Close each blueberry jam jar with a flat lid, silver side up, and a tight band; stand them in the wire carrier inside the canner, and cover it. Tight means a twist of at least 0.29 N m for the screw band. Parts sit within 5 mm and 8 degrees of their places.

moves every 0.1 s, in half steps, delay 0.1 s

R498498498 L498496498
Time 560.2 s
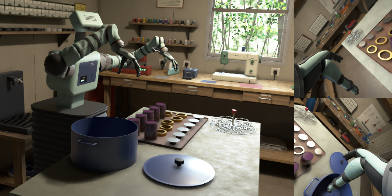C513 R479553607500600500592500461081t513490603i518589604m503590605e404542576 L540570788500600500408500539081t513510603i518411604m503411605e462564826

hold
R499500496498498498500
R504502491495496495500 L496496501
R509504486492492493500e498510498
R514508481488488490500e489508496
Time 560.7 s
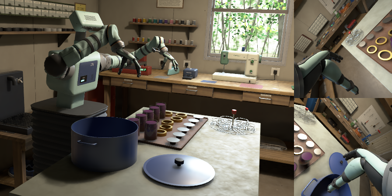C513 R480554606501600498593498462081t513490603i518589604m503590605e404544575 L540570788500600500408500539081t513510603i518411604m503411605e462564826

R517510474481486488500e487514495
R519512467477484487500e489524494
R524510460470480484500e482524494
R527510455459474482500e476522493
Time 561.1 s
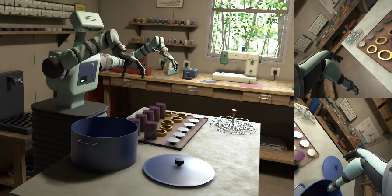C513 R485556600510598485595486474081t513490603i518589604m503590605e401547574 L539570788500600500408500539081t513510603i518411604m503411605e462564826

R524504452449472481500e474524493
R523500448440470478500e472532494
R523492448428466481500e470532494
R518484451416466482500
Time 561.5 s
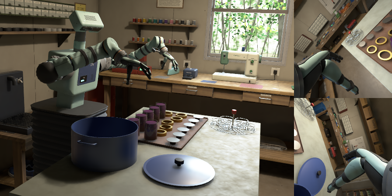C513 R492558589530584455595468503081t513490603i518589604m503590605e395552573 L539570788500600500408500539081t513510603i518411604m503411605e462564826

R512474454404466482500
R504460464390468485500e458524497
R496452480381470487500e459522499
R489448496370472488500e457514501
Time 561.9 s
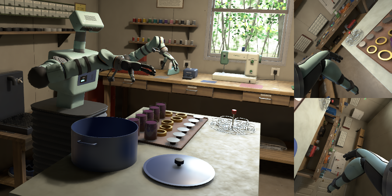C513 R496550578555531422584477550081t513490603i518589604m503590605e387557572 L539570788500600500408500539081t513510603i518411604m503411605e462564826

R483452518361472490500e455512502
R476466540353474493500e456508504
R472486557350476496500e458500505
R468510570346476499500e462498506
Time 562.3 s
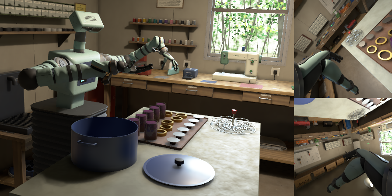C513 R494538582570451448571536561081t513490603i518589604m503590605e377558572 L539570788500600500408500539081t513510603i518411604m503411605e462564826

R465538575347474501500
R462560570347470503500
R459580554350468506500
R456594532355466511500
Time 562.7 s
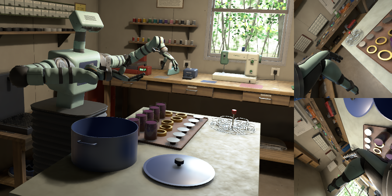C513 R486546601571441537564577501081t513490603i518589604m503590605e368556574 L539570788500600500408500539081t513510603i518411604m503411605e462564826

R453600508362466516500e475474508
R449598483371466520500e483478508
R448590458380466524500e485474507
R446576442390468528500e487472507
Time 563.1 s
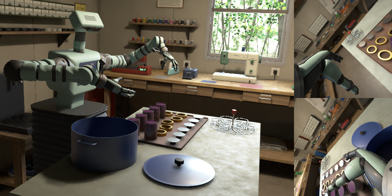C513 R476571604556517581565551444081t513490603i518589604m503590605e362550576 L539570788500600500408500539081t513510603i518411604m503411605e462564826

R446562432401472532500e491476506
R449546427413476531500e499474506
R451530427423480531500e499472506 L498498500
R456516432433484531500e503472505
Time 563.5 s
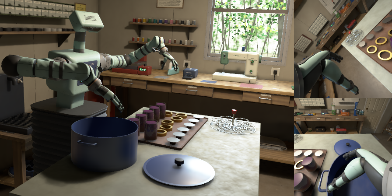C513 R464588589529581551572516432081t513490603i518589604m503590605e360545577 L539570788500600500408500539081t513510603i518411604m503411605e462564826

R460508439445486529500e503476505
R466500448454490524500e501482504
R475496460465492518500
R482494473476494511500
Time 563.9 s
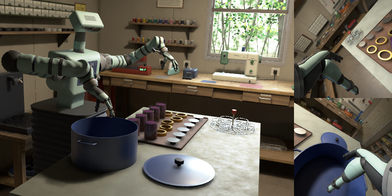C513 R455592573507599512577503437081t513490603i518589604m503590605e360542578 L539570788500600500408500539081t513510603i518411604m503411605e462564826

R486494485485498507500
hold
hold
R498496500500500500500
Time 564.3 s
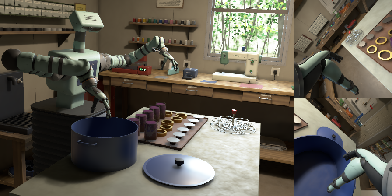C513 R453591569500600500579500439081t513490603i518589604m503590605e360540578 L539570788500600500408500539081t513510603i518411604m503411605e462564826

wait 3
Ri501500500m501500500
Ri502500500
Rm502500500
hold
hold
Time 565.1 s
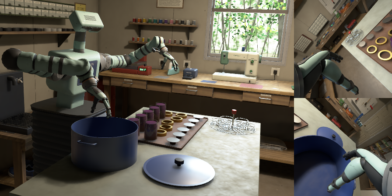C513 R453591569500600500579500439081t513490603i520589604m505590605e360540578 L539570788500600500408500539081t513510603i518411604m503411605e462564826

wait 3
L500500498504504499500
L505506497513510495500
L511512494523518493500
L517518492533526493500
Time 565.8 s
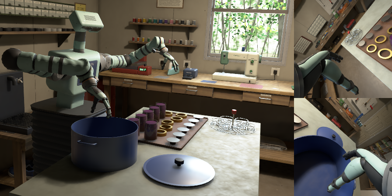C513 R453591569500600500579500438081t513490603i520589604m506590605e360540578 L540571788501600505409499542081t513510603i518411604m503411605e463564825

L523524491545532490500
L526526490554540486500
L531524491563550486500e522486487
L536522494573556488500e525480484
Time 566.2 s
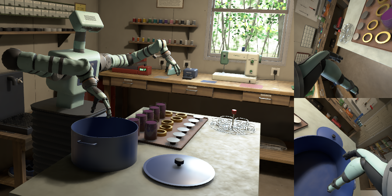C513 R453591569500600500579500438081t513490603i520589604m506590605e360539578 L546577787513592536422487561081t513510603i518411604m503411605e467562823

L538518498581562488500e523478485
L539512500590568488500e519474486
L537506500597572493500e519474486
L537498500602572496500e518470488
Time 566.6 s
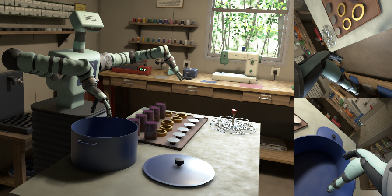C513 R453591569500600500579500438081t513490603i520589604m506590605e360540578 L556580788546555570453448571081t513510603i518411604m503411605e473556820

L535492502608572499500e512470489
L529490502613572504500e508470490
R496498501 L522492499614568508500e501470496
L516494499613564512500e499472496
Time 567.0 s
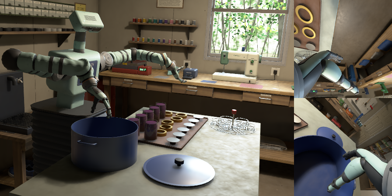C513 R453591569500600500579500439081t513490603i520589604m506590605e360540578 L566578787584499555484404524081t513510603i518411604m503410605e475549817

L510500498612558514500e496474499
L502508498608554517500e494474499
L494514501604550518500e488476503
L489522505598544517500e487480505
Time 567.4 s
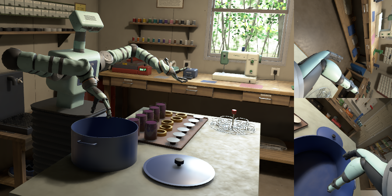C513 R453592569500600500579500438081t513490603i520589604m506590605e360539578 L569578785599485502488416446081t513510603i518411604m503410605e474543817

L483528506588538520500e487486505
L479528507578534518500e487488505
L479528507567530516500e487490505
L479526509556524514500e489492505
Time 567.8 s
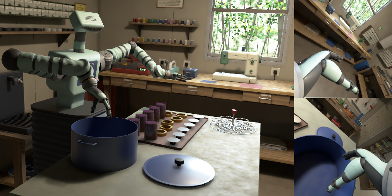C513 R453592569500600500579500439081t513490603i520589604m506590605e360540578 L566585785594511468474466410081t513510603i518411604m503410605e471539818

L481522508545518511500e493496504
L485516505532514507500
L488510503520510506500
L492504502511504502500
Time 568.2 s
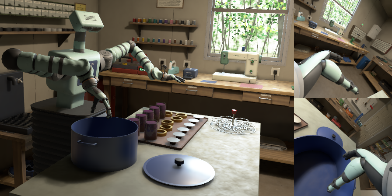C513 R453591569500600500579500438081t513490603i520589604m506590605e360539578 L562591786587531462461496408081t513510603i518411604m503410605e469538819

hold
hold
L498496500498500500500
hold
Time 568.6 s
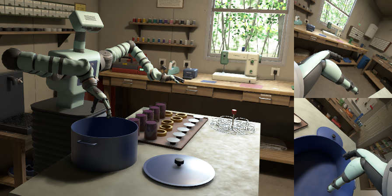C513 R453592569500600500579500439081t513490603i520589604m506590605e360539578 L561592786586534462459501409081t513510603i518411604m503410605e468538819

B499497503
B496490512
B492480524
B489469535
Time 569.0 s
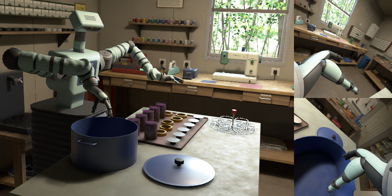C513 R454591569500600500580500440081t513490603i520589604m506590605e360540576 L559593788586534463461499408081t513510603i518411604m503410605e465538819

B486459546
B484451555
B482445562
B481441566
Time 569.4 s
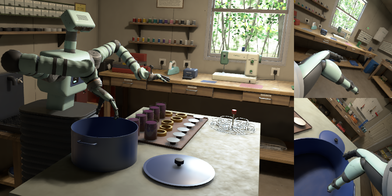C513 R460591564500600500587500451081t513490603i520589604m506590605e367540559 L534592795591534475474500403081t513510603i518411604m503410605e437537814

B481440568
B481440568
B482442565
L500498500 B483447560
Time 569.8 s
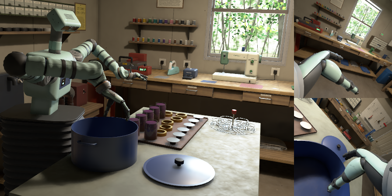C513 R472591559500600500596500471081t513490603i520589604m506590605e382539535 L496592801594534495495500400081t513510603i518411604m503410605e397538799

B485454553
L501500504 B487462544
B490471532
B494482520
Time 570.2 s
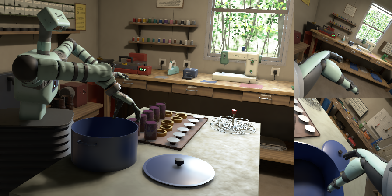C513 R481592557500600500599500487081t513490603i520589604m506590605e397539519 L465591799593534511511500401081t513510603i518411604m503410605e368538782

B497493508
hold
hold
hold
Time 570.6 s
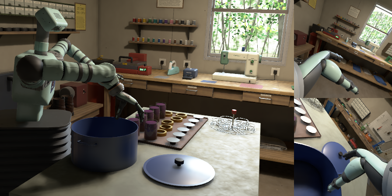C513 R484592557500600500600500491081t513490603i520589604m506590605e400539516 L459592799593534514515500401081t513510603i518411604m503410605e362538777

hold
hold
hold
hold
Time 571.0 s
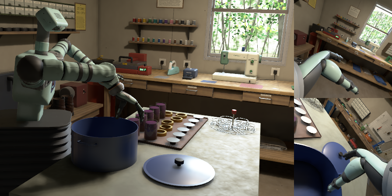C513 R484592557500600500600500490081t513490603i520589604m506590605e400539516 L459592799593534514515500401081t513510603i518411604m503410605e362538777

hold
hold
hold
L507494492500504498500
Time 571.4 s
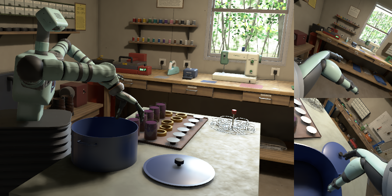C513 R484591557500600500600500490081t513490603i520589604m506590605e400539516 L459592799593534514515500401081t513510603i518411604m503410605e362538777

L525488476499514496500
L549478452498530492500
L570468427500544490500
L582460400502558489500e533500499
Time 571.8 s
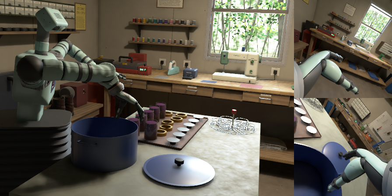C513 R483591557500600500600500490081t513490603i520589604m506590605e400539516 L465590793595531502503499400081t513510603i518411604m503410605e364538777

L586456370505572493500e542496497
Re500500500 L579454347512582497500e546490494
L560460335522588505500e549482489
L537472332532592515500e548480487
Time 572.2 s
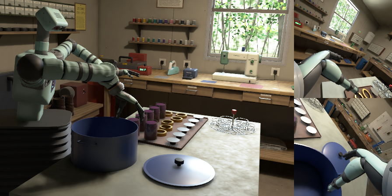C513 R484591557500600500600500490081t513490603i520589604m506590605e400539516 L484581764585528456453504412081t513510603i518411604m503410605e373537777

L514486349544588523500e549474483
L494500380557578528500
L484510419568564532500e545460474
L483510459574548531500e543458470
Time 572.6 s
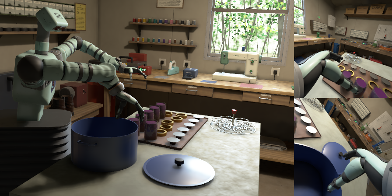C513 R484592557500600500600500490081t513490603i520589604m506590605e400539516 L488580731538559429409512461081t513510603i518411604m503410605e384531773

L487502497576532528500e534458470
L493490524573516523500e528456469
L498478539565506516500e522458471
L501470543554500513500e521466473
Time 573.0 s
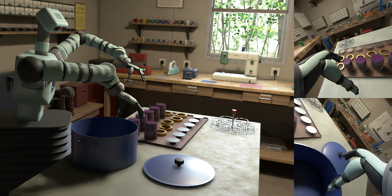C513 R484592557500600500600500490081t513490603i520589604m506590605e400540515 L484582730506594467400504491081t513510603i518411604m503410605e391522767

L500470537543496507500e514476481
L499476525528496504500
L499486513513498501500
hold
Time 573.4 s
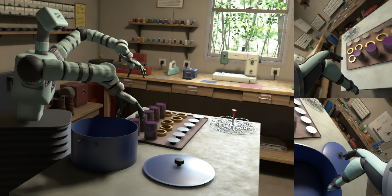C513 R484592557500600500600500490081t513490603i520589604m506590605e400539516 L485577738500600498400500490081t513510603i518411604m503410605e393516763

hold
hold
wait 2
L496496499
hold
